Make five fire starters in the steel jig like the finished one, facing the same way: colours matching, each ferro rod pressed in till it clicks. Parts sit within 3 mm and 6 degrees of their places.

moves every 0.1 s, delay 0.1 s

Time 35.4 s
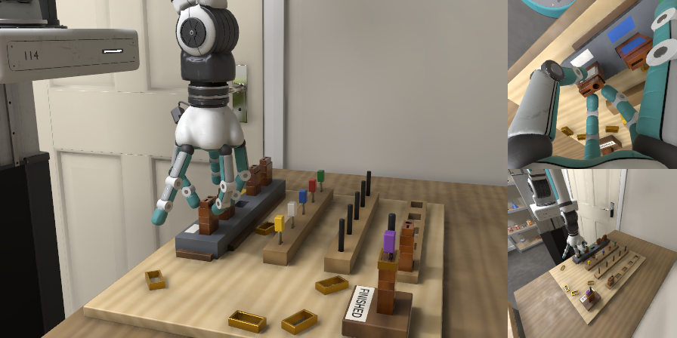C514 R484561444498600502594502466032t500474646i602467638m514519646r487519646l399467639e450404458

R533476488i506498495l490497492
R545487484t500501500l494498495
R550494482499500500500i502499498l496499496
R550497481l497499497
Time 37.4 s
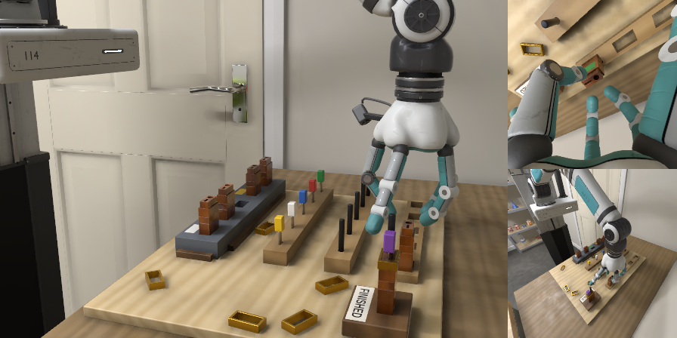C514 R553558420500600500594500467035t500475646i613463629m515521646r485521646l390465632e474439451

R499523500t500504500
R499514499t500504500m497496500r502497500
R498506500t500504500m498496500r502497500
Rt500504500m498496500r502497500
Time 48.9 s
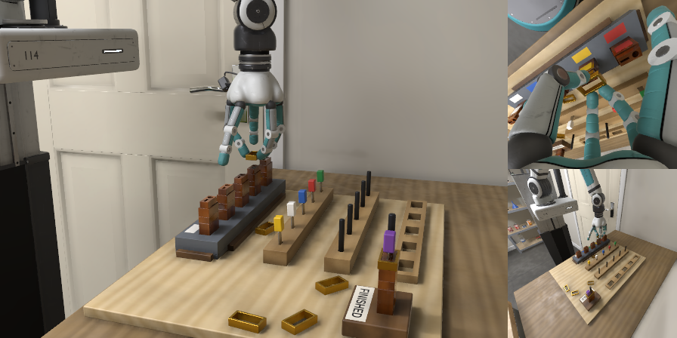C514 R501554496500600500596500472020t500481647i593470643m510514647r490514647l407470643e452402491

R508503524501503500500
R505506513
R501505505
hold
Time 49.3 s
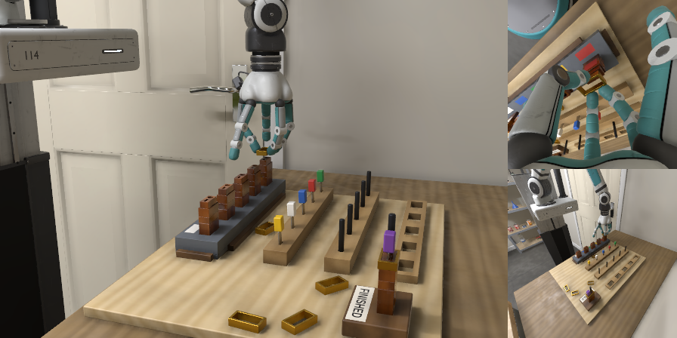C514 R506555510500600499594500466020t500481647i593470643m510514647r490514647l407470643e455406497

hold
hold
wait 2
R499498499m500494498r501495498
hold
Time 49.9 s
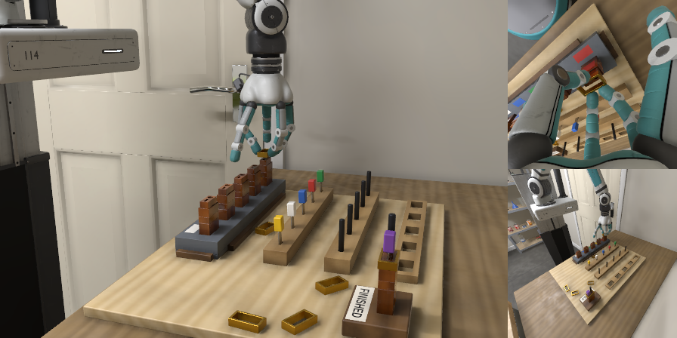C514 R506556511500600500594500466020t500481647i593470643m510514647r490514647l407470643e455406497

R498499499
hold
hold
R500500500501501501500
R500501500502501503500
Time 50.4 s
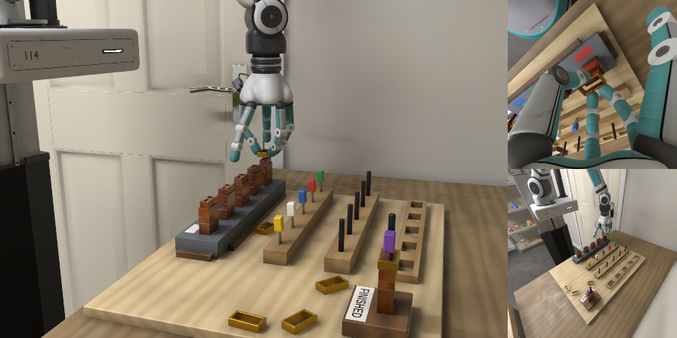C514 R506556510500600500594500466020t500481647i593470643m511514647r490514647l407470643e455406497

R500502499
R499502499501500501500
R498502500
R498503500
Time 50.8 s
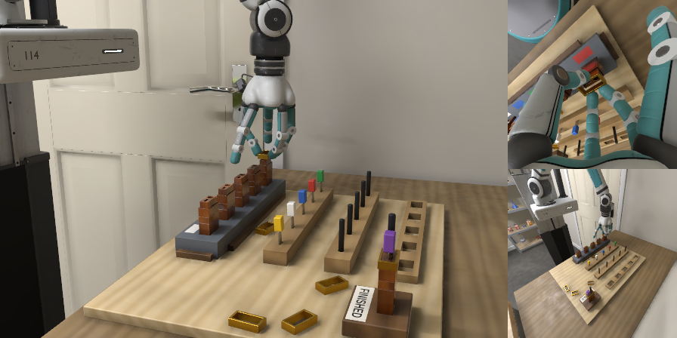C514 R507557510497600502594503466020t500481647i593470643m511514647r490514647l407470643e457407496

R499505500
R499506500
R499504499
hold
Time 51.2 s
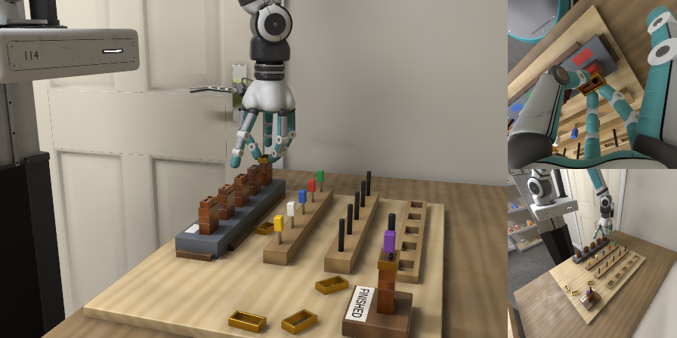C514 R506559511497600502594504466020t500481647i593470643m511514647r490514647l407470643e458409497

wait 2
Rt500504498m500498499r500497499
R499500500t500501500m500499500r500499500
Rt500499500m500501500r500501500
Rm501501500r499501500
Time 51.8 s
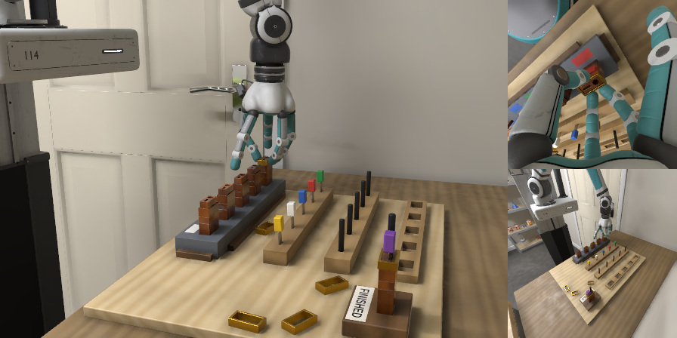C514 R506560510497600502594503466020t500481647i593470643m511514647r490514647l407470643e458409497

Rt500499500r499501500
R498498499m502501500r499501500
R499491494t500495500i501500499m503504500r497504500l499500499
R501484487500501500500t500492499i509497494m505507500r495506500l490497494
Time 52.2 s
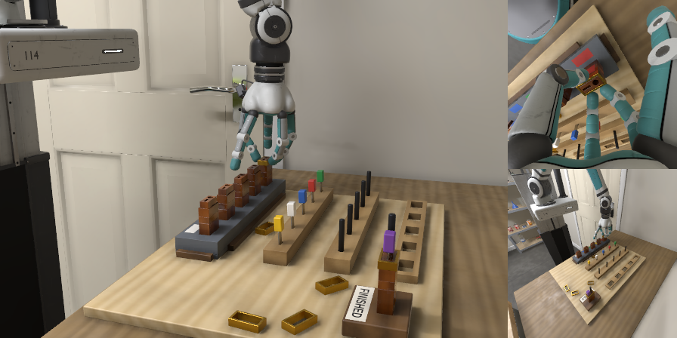C514 R506560510497600502594503466023t500479648i593470643m512515647r489516647l407470643e458409497

R504485471500504500500t500495499i511496493l487496492
R507491456500506500500i515495490l487496491
R509496446500508499500l490497492
R510497444499509499500i508497494l493498494
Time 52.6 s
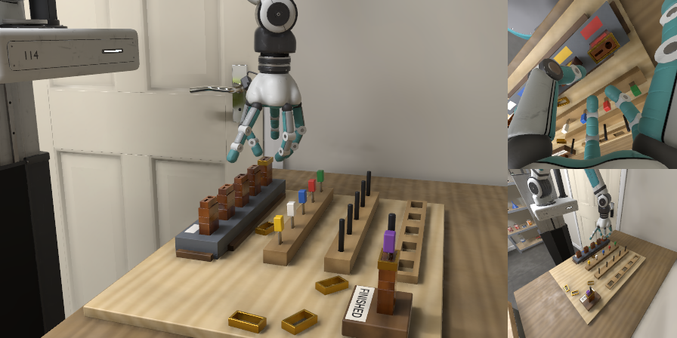C514 R509555496497600503591503460038t500473647i606465634m516522647r485521647l394466635e456406490

R509497444499510500500m499500499l495498496
R509498445499510500500i502499498
R509499445499511499500i501500499
R509499444499512499500l499500499
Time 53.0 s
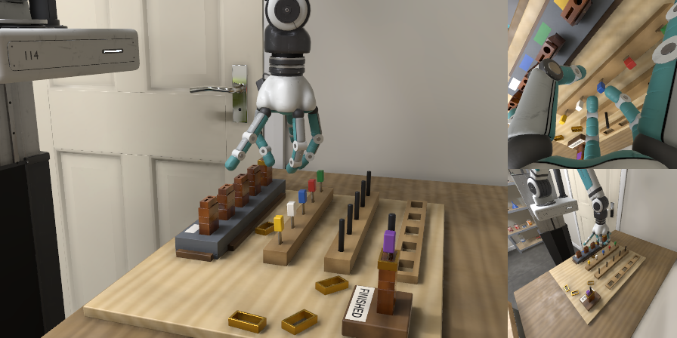C514 R514554472498600502584503447038t500473647i612463630m516522646r485522647l388464630e458407477

R509499444499512500500i503499497
R509499444498512500500i503499497l498499498
R509500445498512499500
R509500445499512499500
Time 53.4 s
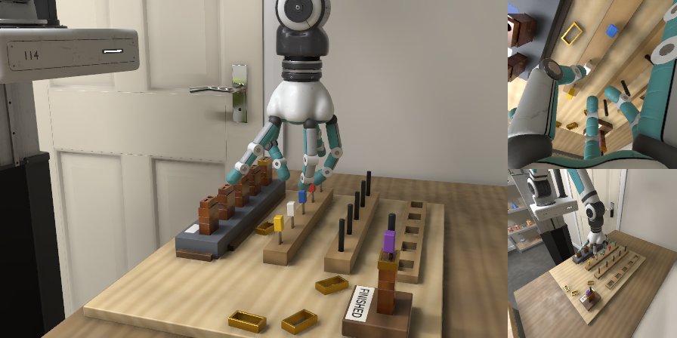C514 R518554448499600501573502432038t500473647i612464630m515522646r484522647l388464630e459410465

R509503445499511499500
R509507445499511500500
R509513447499510500500
R508519450499509499500
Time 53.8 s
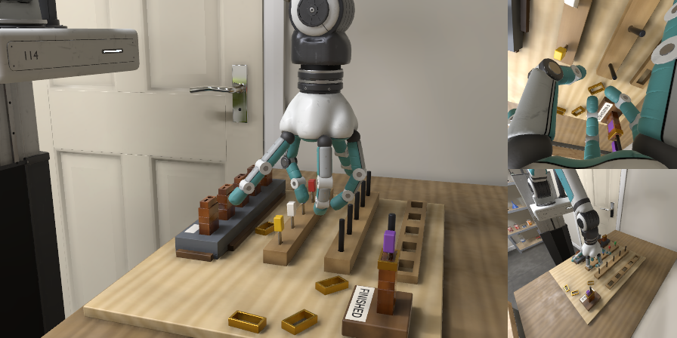C514 R523557425499600501561501421038t500473647i612464630m515522646r484522647l387463629e461417454

R506526461499507499500
R504531473499506500500
R502529485499504500500
R500522494499502499500
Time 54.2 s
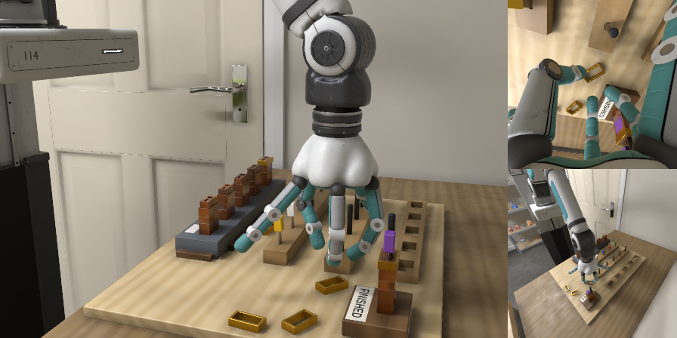C514 R526567410499600501553501415038t500473647i612464630m515522646r484522647l387463629e465429444

R499511499499501499500
R499503500
hold
hold
hold
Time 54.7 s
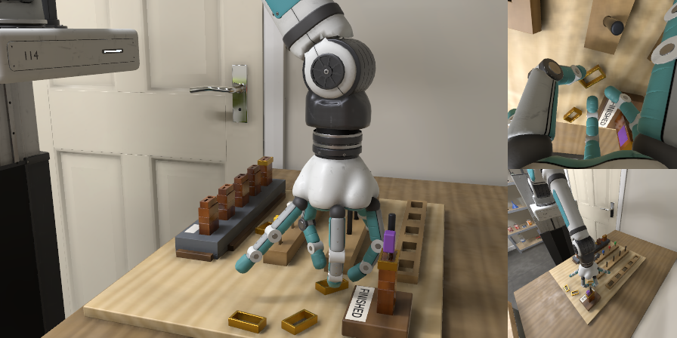C514 R526573409500600500551500414038t500473647i612464630m515522646r484522647l387463629e467434442

hold
R499505500t500504500i501500499m499498500r502497500
R499510501500501500500t500505500m498496500r503495500
R499511501t500505500
R500507500t500505500m497496500r503495500
